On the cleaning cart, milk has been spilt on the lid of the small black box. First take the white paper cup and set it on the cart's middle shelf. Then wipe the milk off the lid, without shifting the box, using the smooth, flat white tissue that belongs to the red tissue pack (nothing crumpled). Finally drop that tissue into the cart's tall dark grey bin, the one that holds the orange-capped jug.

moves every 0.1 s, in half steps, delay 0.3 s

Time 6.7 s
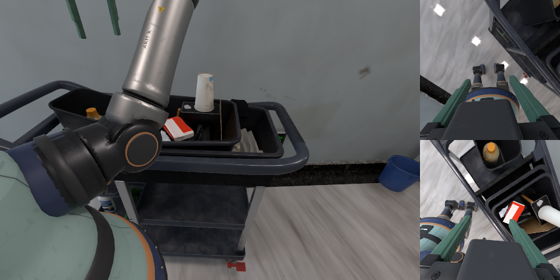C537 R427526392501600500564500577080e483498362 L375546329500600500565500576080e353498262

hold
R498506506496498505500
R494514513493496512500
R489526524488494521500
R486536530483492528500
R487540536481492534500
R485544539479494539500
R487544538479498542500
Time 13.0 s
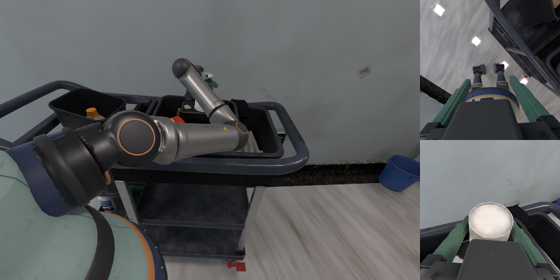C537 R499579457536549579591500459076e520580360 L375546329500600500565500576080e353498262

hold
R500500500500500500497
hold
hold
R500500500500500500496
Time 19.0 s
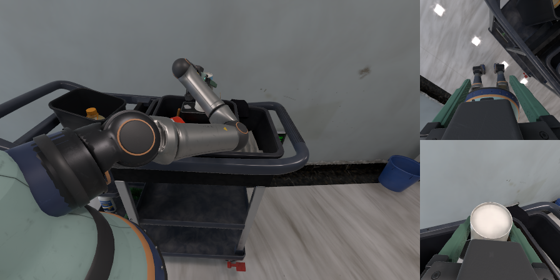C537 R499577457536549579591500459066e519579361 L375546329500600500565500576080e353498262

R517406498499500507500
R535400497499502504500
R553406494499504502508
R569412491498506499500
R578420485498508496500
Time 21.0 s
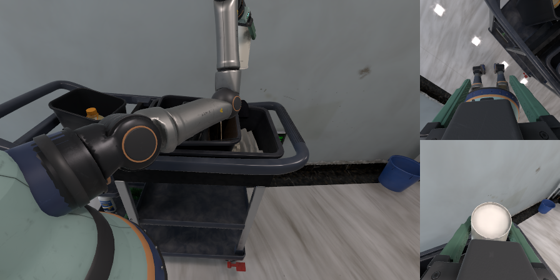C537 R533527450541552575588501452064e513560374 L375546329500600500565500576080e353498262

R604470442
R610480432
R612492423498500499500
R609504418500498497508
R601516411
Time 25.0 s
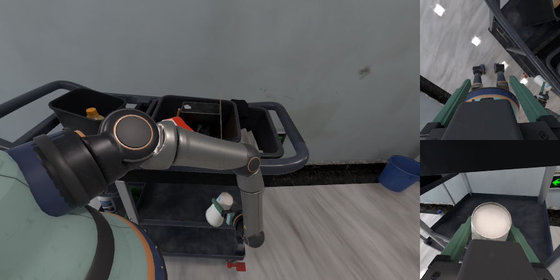C537 R516680380461538584592524531063e524589344 L375546329500600500565500576080e353498262

R489576575497500472500
R499574543490498471500
R503556515489498479500
R502534501491496485500
R502518497495498491500
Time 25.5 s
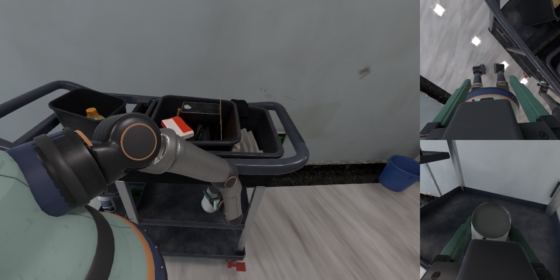C537 R510700403466544583594505535063e511605345 L375546329500600500565500576080e353498262

hold
hold
hold
hold
R500500500 L500502500
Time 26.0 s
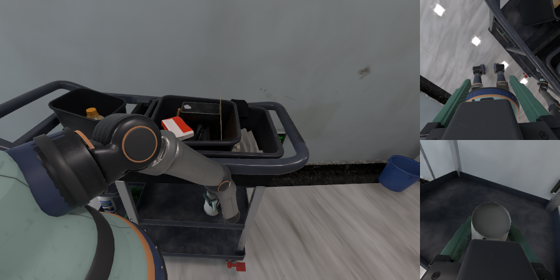C537 R510704403469550581593500536063e509607345 L375546329500600500565500576080e353498262

R500502500
R498506499e504506495 L500504500
R498506499e505506497 L500506500
R501506498e503506500 L500506500
R502506501e500508500 L500506500
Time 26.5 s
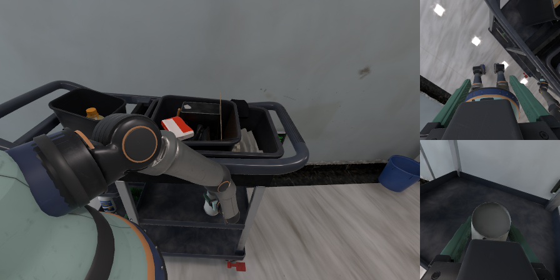C537 R510705403469549581593500536063e509607345 L375547329500600500565500576080e353499262

R499508502e500510500 L500508500
R500510500e500510500 L500510500
R500510500e502510501 L500510500
R500510500e502510501 L500510500
R500508500e500508500 L500508500
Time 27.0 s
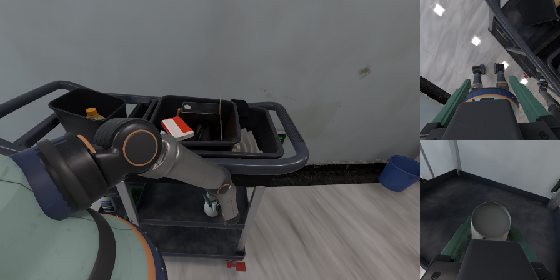C537 R510707403469549581593500536063e509609344 L375548329500600500565500576080e353501262

R500500500e500498500 L500498500
R498498499
R500498500
hold
hold
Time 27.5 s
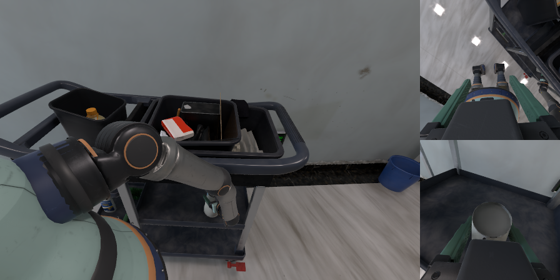C537 R510708403469550581593500536063e509610345 L375549329500600500565500576080e353502262

R500500500500500500517
hold
hold
hold
hold
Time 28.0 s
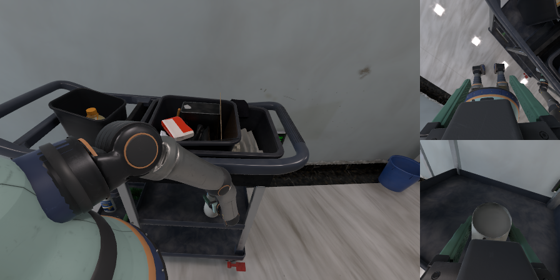C537 R510708403469550581593500536073e509610345 L375550329500600500565500576080e353502262

hold
R506484482499502502500
R514466463499502504500
R522450443498502506500
R524438427497502508500
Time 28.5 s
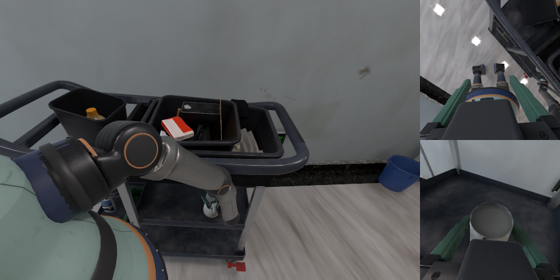C537 R511707402469550581593500536080e512608345 L375550329500600500565500576080e353502262

R524434415491500511500e537432521
R519436408482498516500
R507438414471496520500
R495442422465496521500
R489440430459494519500
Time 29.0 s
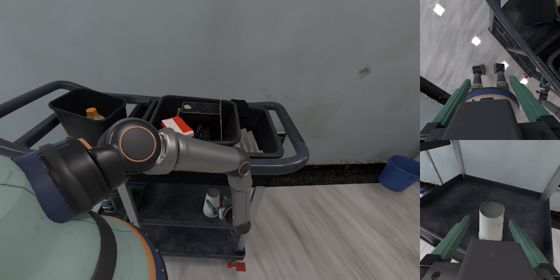C537 R517690381466554577593511534080e523590350 L375550329500600500565500576080e353502262

R488434434456494514500
R490426439454494507500
R492420443455494502500
R491408444453496498500
R490398449453500496500
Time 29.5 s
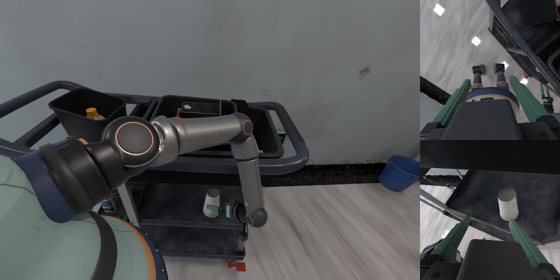C537 R515672362456574551590535527080e519570366 L375550329500600500565500576080e353502262

R491390457455504492500
R490384467459504488500
R489380481464502484500
R488376496470500484460
R487378510476496481460
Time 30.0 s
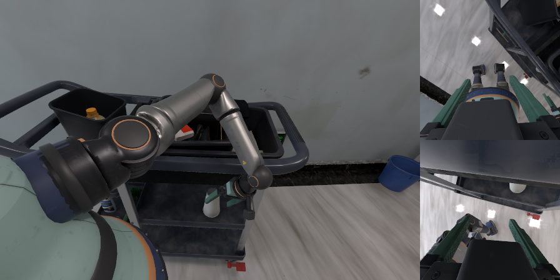C537 R513644350462591517593536510080e496551385 L375550329500600500565500576080e353502262

R484380523481492479460
R483382535486488476460e361494502
R480386545491486473467e366504488
R474394559498484470500
R464404571505482471500
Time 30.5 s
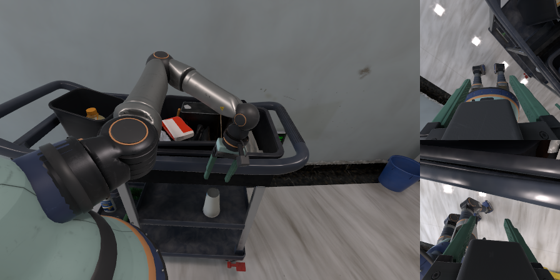C537 R509611354482598496598518508050e458544391 L375549329500600500565500576080e353502262

R450422583516478477500e381478444
R438440594524476483500e394472434
R429462602531474494500e411478435
R421486603532472505500e431470435
R412510601532470515500e449474445
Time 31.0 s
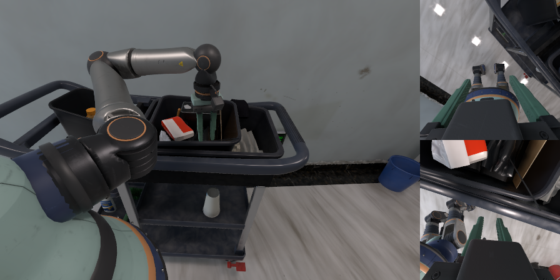C537 R497587374507600505596492526026e424542379 L375549329500600500565500576080e353502262

R412530591529472521500
R420544575525478523500
R434548555518486522500
R454542535512494520500
R471530520508498516500
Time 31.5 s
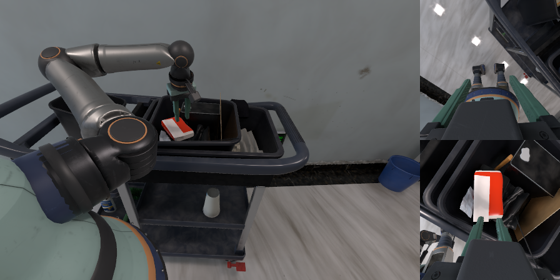C537 R475591399490594531588493547026e411539367 L375550329500600500565500576080e353502262

R487516510
hold
hold
hold
R502504501
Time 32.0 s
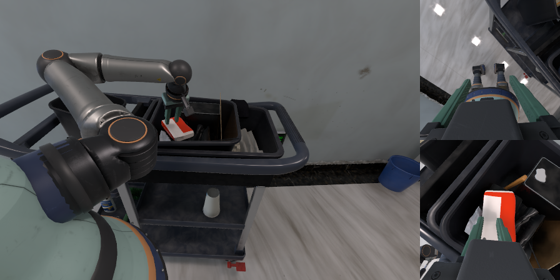C537 R467598404479591537587500550026e410540367 L375550329500600500565500576080e353502262

R502508501
R503510500
R503510500
R503510500
R502510501
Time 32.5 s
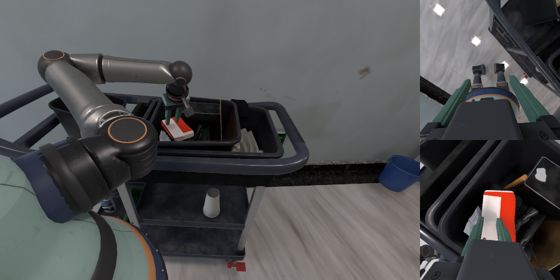C537 R468599405479591537587500550026e411541367 L375550329500600500565500576080e353502262

R502510501502502501500
R502510501
R503510500
R503510500
R502510501
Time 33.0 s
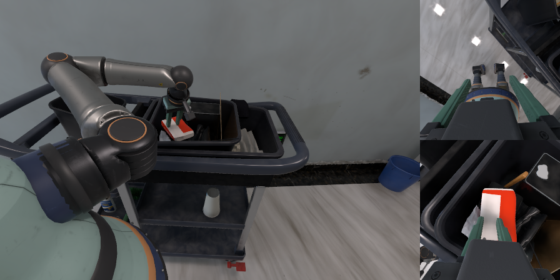C537 R468602405479590537587500549026e411542368 L375550329500600500565500576080e353502262

R500512500
R500500500
hold
hold
hold
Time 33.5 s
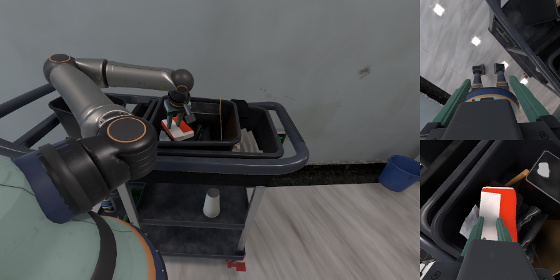C537 R469604405479590538587500549026e411543369 L375549328500600500565500576080e353502262

hold
hold
hold
R500502500500500500490
R500502500500500500490
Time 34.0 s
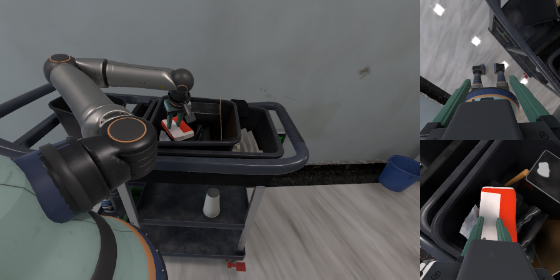C537 R469604405479590537587500549026e411543369 L375550329500600500565500576080e353502262

R500502500500500500490
R500502500500500500492
R500502500500500500492
hold
R500502500498500499495
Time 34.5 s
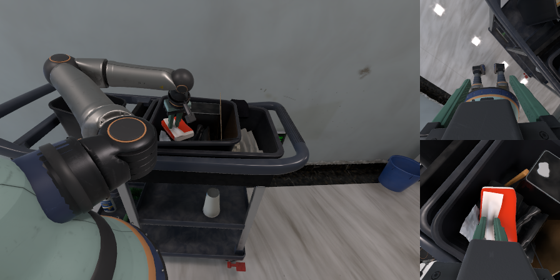C537 R469604405479590538587500549007e411543369 L375550329500600500565500576080e353502262

hold
R499502502500500500500
hold
R500502500
hold
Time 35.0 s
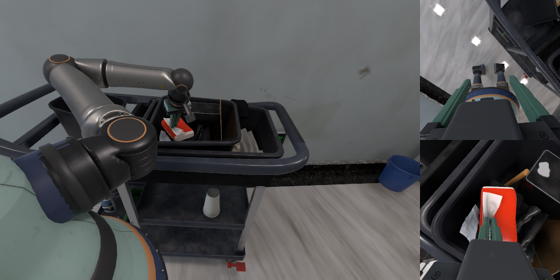C537 R469604405479590537587500549002e411543369 L375550329500600500565500576080e353502262

hold
hold
R502478501
R502456507500502500500
R505448532500508500500
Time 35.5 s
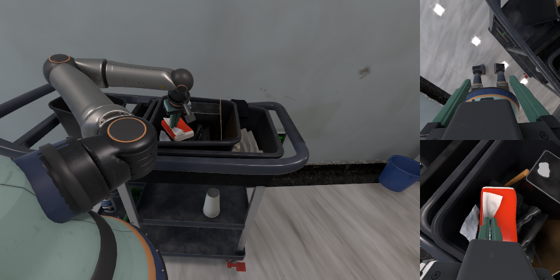C537 R469604405479590537587500549002e411543369 L375550329500600500565500576080e353502262

R512452563502516501500
R517472585503522500500
R518492593503524500500
R519498599504526501500
R519500599504526501500
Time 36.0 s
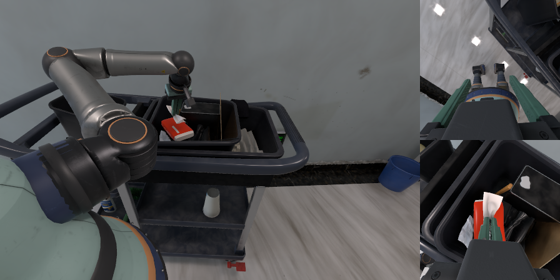C537 R471593417483590540592500540002e414539370 L375550329500600500565500576080e353502262

R519502599504526501500
R518506593504524501500e529512525
R514520575504520501500e524514521
R509536550504514501500
R505538527
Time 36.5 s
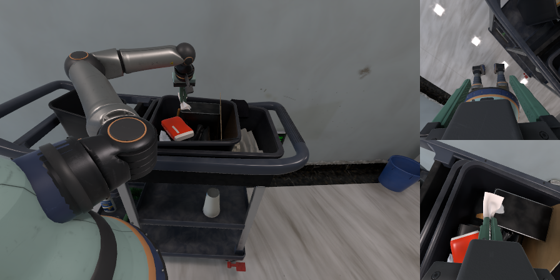C537 R476593441491589544598500519002e419543376 L375550329500600500565500576080e353502262

R501532508
R502518501
R501506498
hold
hold
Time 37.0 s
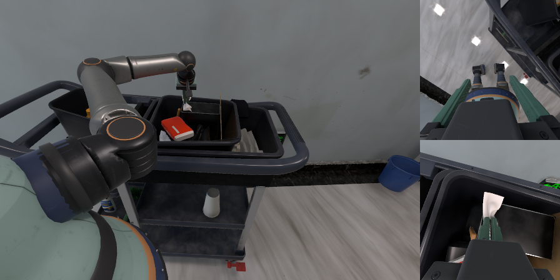C537 R477601450494588547599500511002e423548380 L375550329500600500565500576080e353502262

hold
hold
hold
hold
hold
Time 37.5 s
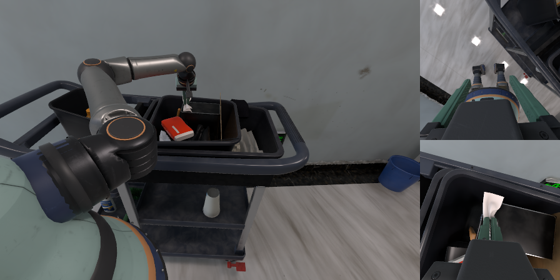C537 R478601450495588547599500511002e423548380 L375550329500600500565500576080e353502262

hold
hold
hold
hold
hold
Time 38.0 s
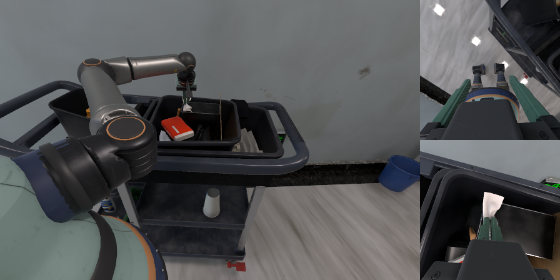C537 R478601450495588547599500511002e423548380 L375550329500600500565500576080e353502262

hold
hold
hold
hold
R500504500
